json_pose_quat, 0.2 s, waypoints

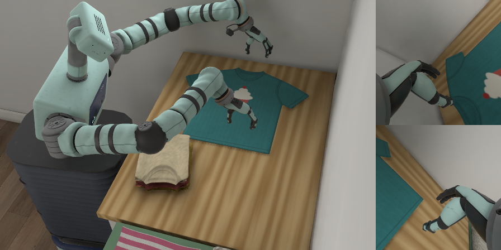R 643 -5 148, 0 0 -100, 99 -14 0, 63, tips 13 2 105, 18 77 106, 4 78 105. L 672 382 149, 0 0 -100, -99 14 0, 63, tips 13 -2 104, 18 -77 106, 4 -78 105. Base. Camera 724 -1027 1211, -17 67 -72, 98 18 -7
{"right": {"position": [0.643, -0.005, 0.148], "rotation": [0.000, -0.754, -0.656, 0.002], "gripper": 0.063, "thumb": [0.013, 0.002, 0.105], "index": [0.018, 0.077, 0.106], "middle": [0.004, 0.078, 0.105]}, "left": {"position": [0.672, 0.382, 0.149], "rotation": [0.003, 0.654, -0.756, 0.001], "gripper": 0.063, "thumb": [0.013, -0.002, 0.104], "index": [0.018, -0.077, 0.106], "middle": [0.004, -0.078, 0.105]}, "base": [0.000, 0.000, 0.000]}

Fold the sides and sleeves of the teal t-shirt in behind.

{"right": {"position": [0.651, 0.004, 0.125], "rotation": [0.000, -0.754, -0.656, 0.000], "middle": [0.004, 0.077, 0.105]}, "left": {"position": [0.687, 0.386, 0.124], "rotation": [0.000, 0.655, -0.756, 0.001], "thumb": [0.013, -0.001, 0.104], "index": [0.018, -0.078, 0.105], "middle": [0.004, -0.077, 0.105]}}
